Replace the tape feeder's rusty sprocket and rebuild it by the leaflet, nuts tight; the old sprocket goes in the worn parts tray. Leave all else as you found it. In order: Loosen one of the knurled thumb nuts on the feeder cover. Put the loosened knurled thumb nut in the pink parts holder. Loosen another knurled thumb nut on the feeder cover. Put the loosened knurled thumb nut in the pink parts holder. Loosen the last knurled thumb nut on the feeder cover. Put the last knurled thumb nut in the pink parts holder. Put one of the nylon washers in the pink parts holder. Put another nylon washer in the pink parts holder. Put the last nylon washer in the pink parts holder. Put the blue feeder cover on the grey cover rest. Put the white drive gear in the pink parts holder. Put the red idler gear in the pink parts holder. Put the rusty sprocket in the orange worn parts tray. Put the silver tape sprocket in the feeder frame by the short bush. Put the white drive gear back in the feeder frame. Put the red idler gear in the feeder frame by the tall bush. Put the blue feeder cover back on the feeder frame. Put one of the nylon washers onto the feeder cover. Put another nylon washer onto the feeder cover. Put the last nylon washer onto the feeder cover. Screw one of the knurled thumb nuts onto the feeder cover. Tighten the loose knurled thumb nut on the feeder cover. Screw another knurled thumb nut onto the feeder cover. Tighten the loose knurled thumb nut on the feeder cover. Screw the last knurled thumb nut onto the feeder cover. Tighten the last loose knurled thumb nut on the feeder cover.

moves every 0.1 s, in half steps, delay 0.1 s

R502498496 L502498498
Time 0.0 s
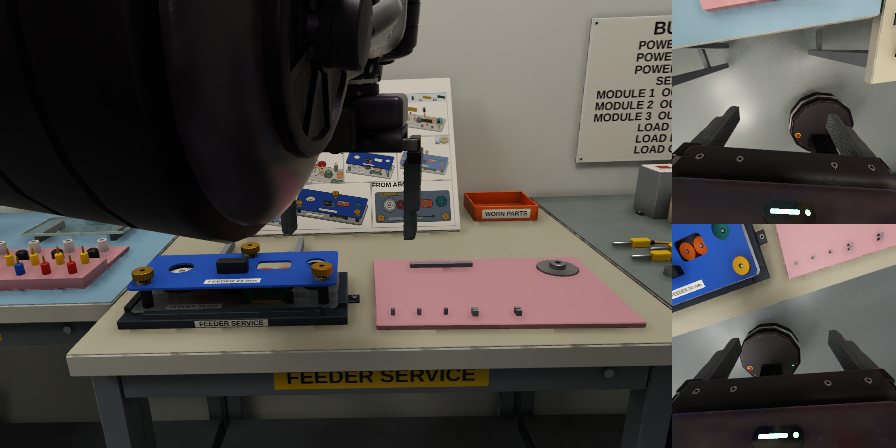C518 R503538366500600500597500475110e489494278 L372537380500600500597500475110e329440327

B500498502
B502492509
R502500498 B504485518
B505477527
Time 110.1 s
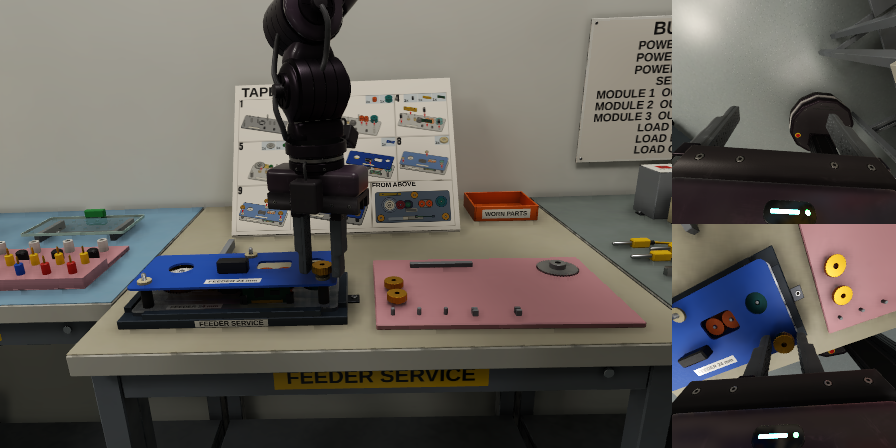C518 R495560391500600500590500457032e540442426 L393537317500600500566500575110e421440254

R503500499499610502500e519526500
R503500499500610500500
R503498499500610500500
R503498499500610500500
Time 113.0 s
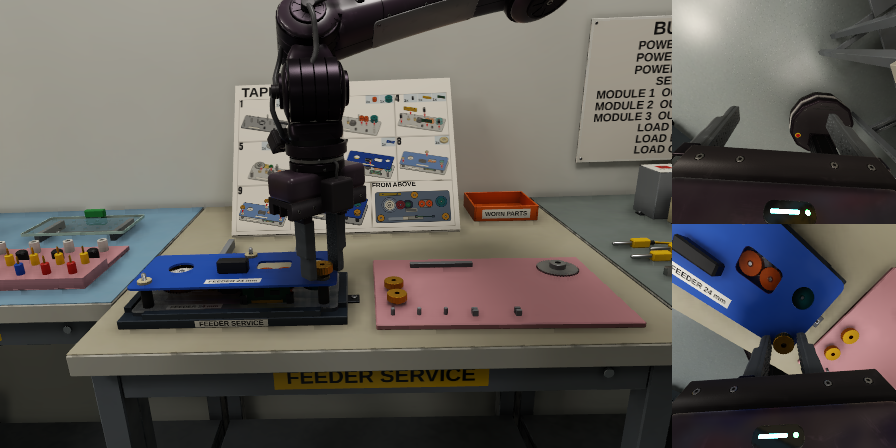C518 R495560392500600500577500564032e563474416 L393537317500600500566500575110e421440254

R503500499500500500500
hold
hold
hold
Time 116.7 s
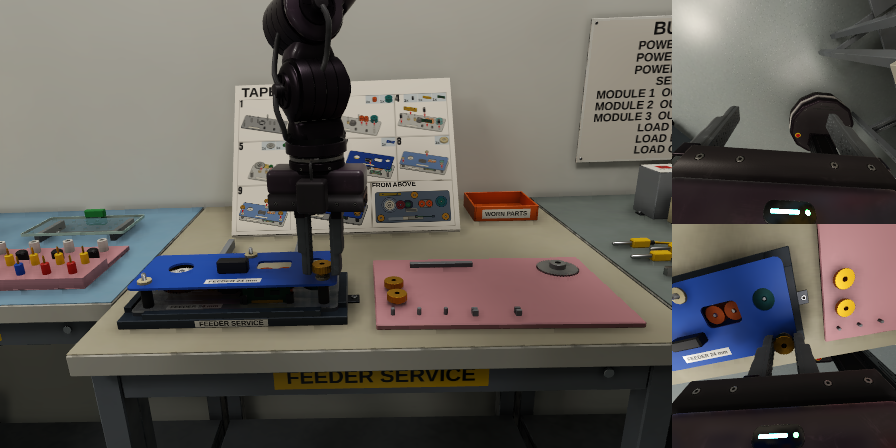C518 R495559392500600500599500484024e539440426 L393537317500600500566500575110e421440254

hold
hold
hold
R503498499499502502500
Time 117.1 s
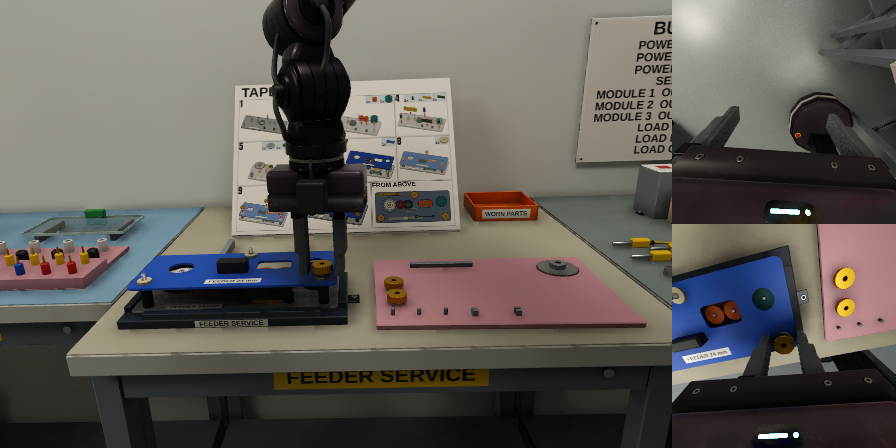C518 R495560392500600500599500484032e539441426 L393537317500600500566500575110e421440254

R503498499499534502500
R503498499500578500500e513518501
R504500500500602500500
R503500502500608500500
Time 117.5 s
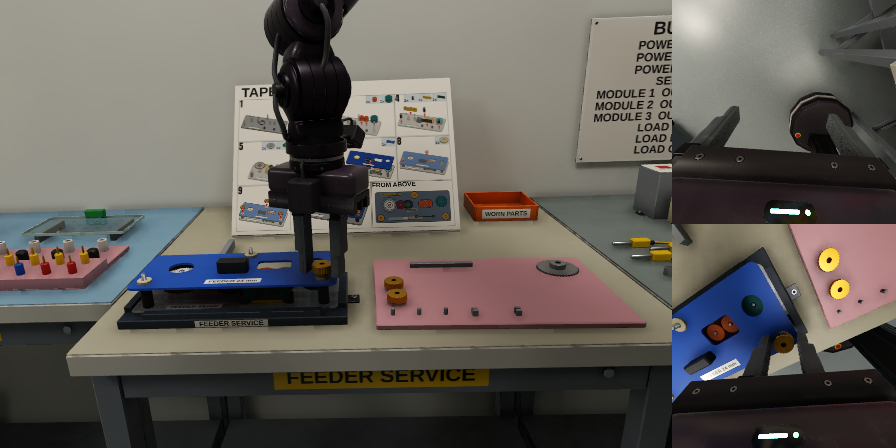C518 R495559391500600500585500448032e541442426 L393537317500600500566500575110e421440254

R503500502500610500500
R502498501500610500500
R503498499500610500500
R503500499500610500500e512524496
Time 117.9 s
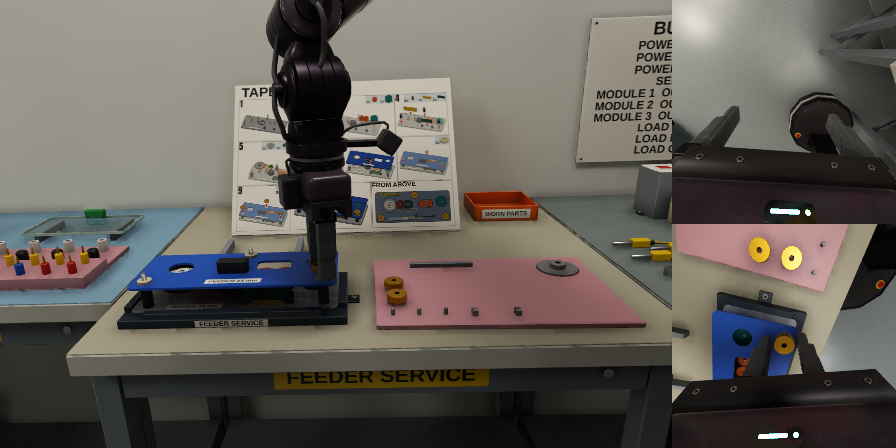C518 R495559392500600500518500402032e547449426 L393537317500600500566500575110e421440254

R503500499500608500500
R502498501500608500500
R503498499500610500500
R503500499500610500500
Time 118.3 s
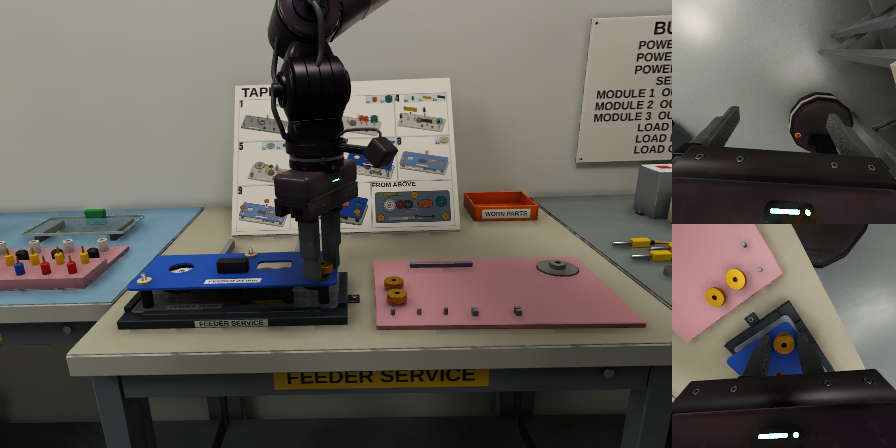C518 R495559392500600500440500420032e551454426 L393537317500600500566500575110e421440254

R503500499500610500500
R503500499500610500500e509518494
R503500499500610500500
R502498501500610500500
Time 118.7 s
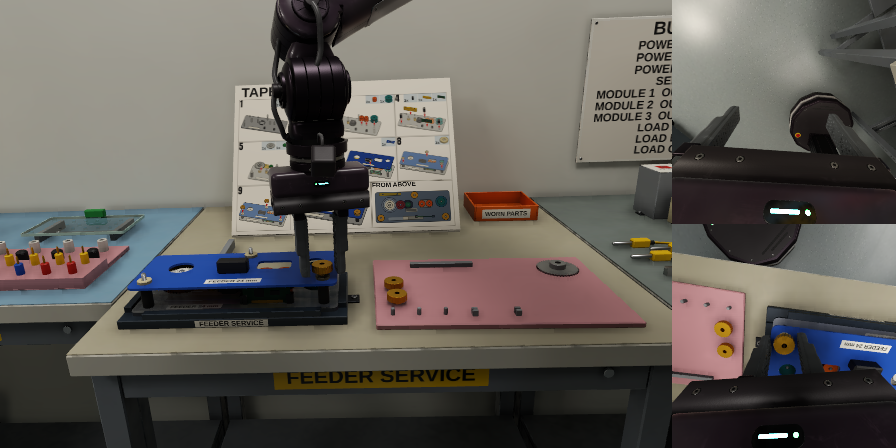C518 R495559392500600500400500491032e555459424 L393537317500600500566500575110e421440254

R503498499500610500500
R503500499500608500500
R503500499500608500500
R503498499500610500500e505516491
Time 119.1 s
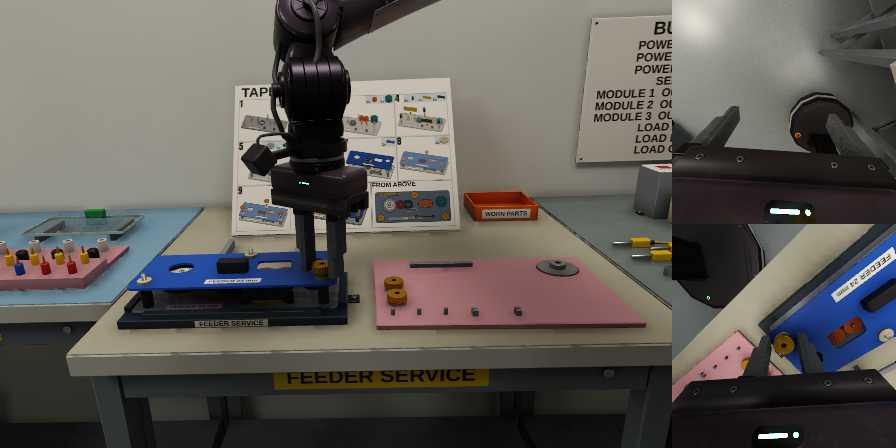C518 R495560392500600500426500568032e558464422 L393537317500600500566500575110e421440254

R503498499500610500500
R503500499500610500500
R503500499500610500500
R503500499500610500500
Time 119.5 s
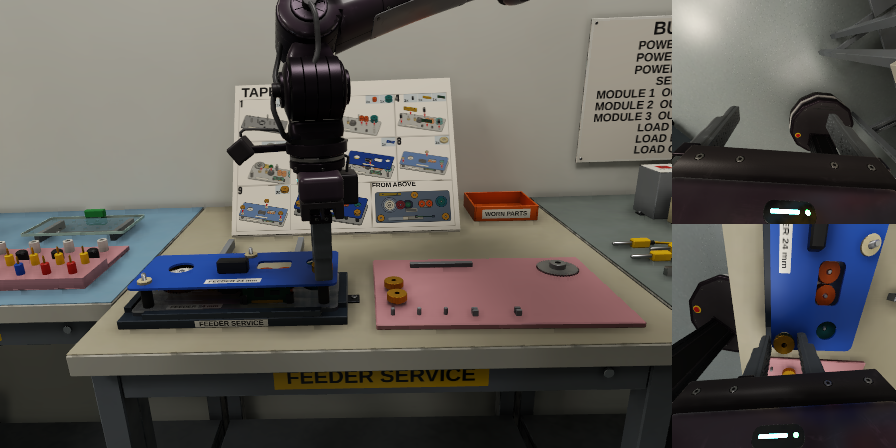C518 R495560392500600500501500600032e560468420 L393537317500600500566500575110e421440254

R503500499500610500500
R503498499500608500500e505516489
R501498498499576502500
R502498501500532500500
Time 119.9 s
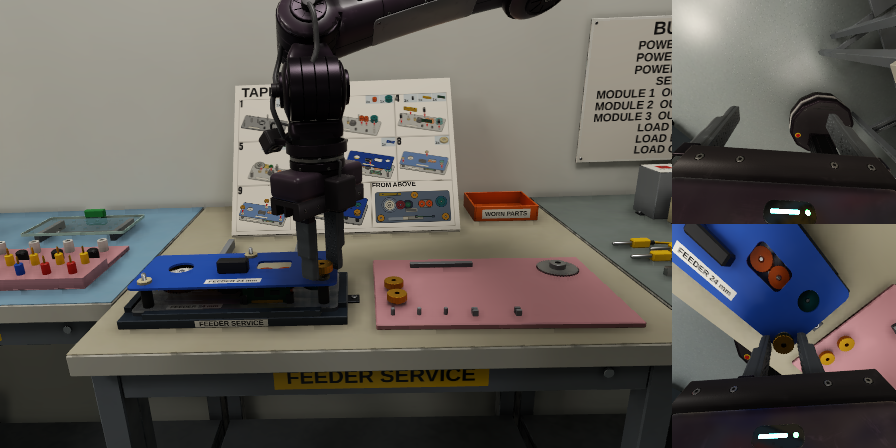C518 R495559392500600500572500569032e562473417 L393537317500600500566500575110e421440254

R503500499500506500500
hold
R504500500500498500468
hold
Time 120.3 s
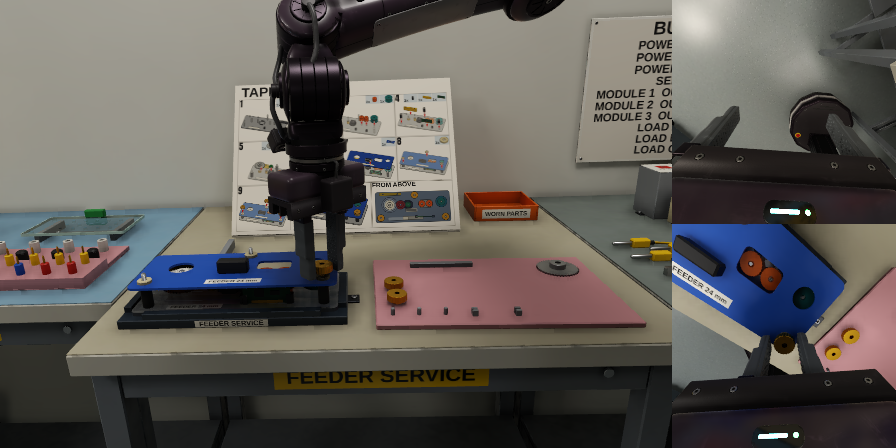C518 R495560392500600500577500564032e563473417 L393537317500600500566500575110e421440254

R503498499500500500500
hold
hold
R503498499500468500500
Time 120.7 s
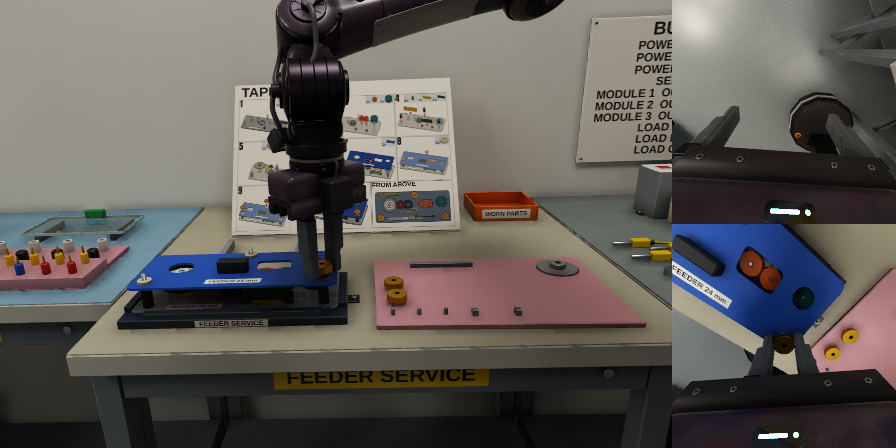C518 R495560392500600500577500564024e562473417 L393537317500600500566500575110e421440254

R503498499500422500500
R503498499500396500500
R503498499500390500500e486478515
R503498499500390500500
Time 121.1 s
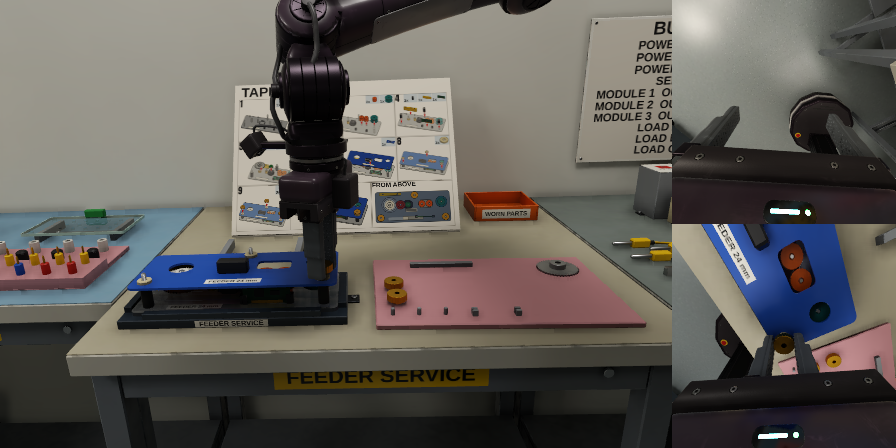C518 R495560392500600500528500596024e561471418 L393537317500600500566500575110e421440254

R503498499500390500500
R503498499500390500500
R503498499500390500500
R503498499500392500500e484476511
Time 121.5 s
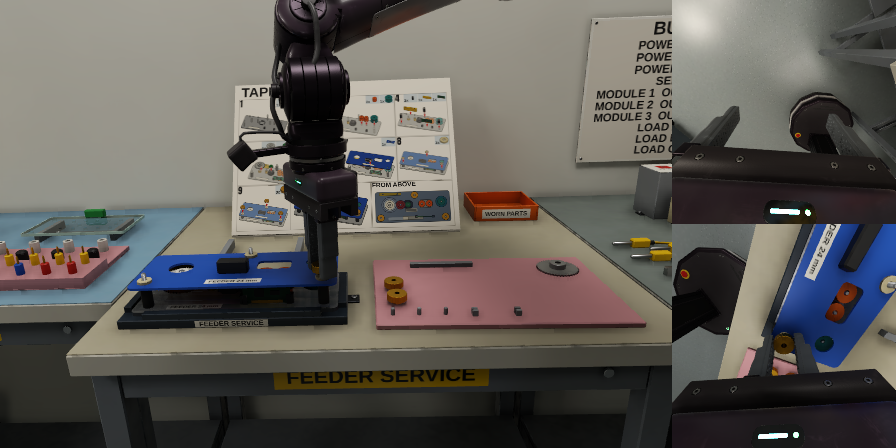C518 R495560392500600500448500585024e559467421 L393537317500600500566500575110e421440254

R503498499500390500500
R503498499500390500500
R503498499500390500500
R503498499500390500500
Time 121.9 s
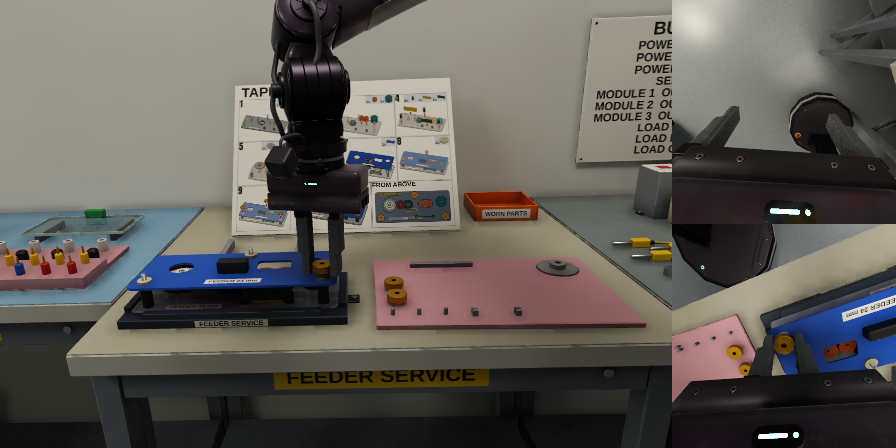C518 R495559392500600500402500519024e556462423 L393537317500600500566500575110e421440254

R503498499500390500500e480474509
R503498499500390500500
R503498499500390500500
R503498499500392500500
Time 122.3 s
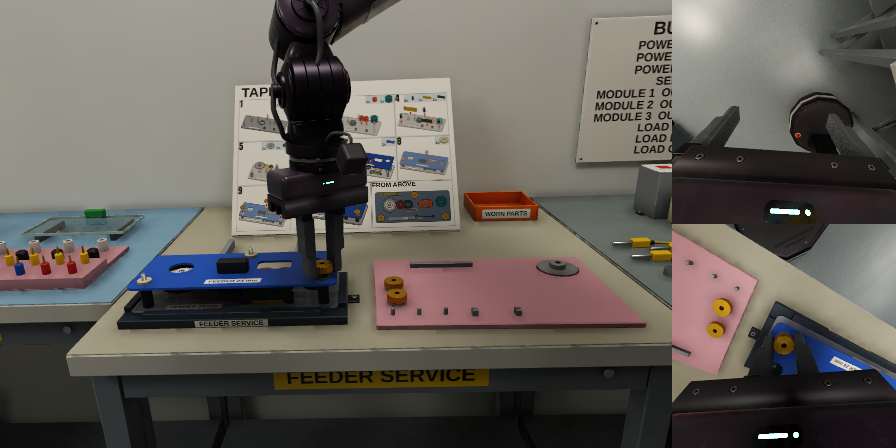C518 R495559392500600500420500439024e553457425 L393537317500600500566500575110e421440254

R503498499500392500500
R503498499500390500500e476472504
R503498499500390500500
R503498499500390500500
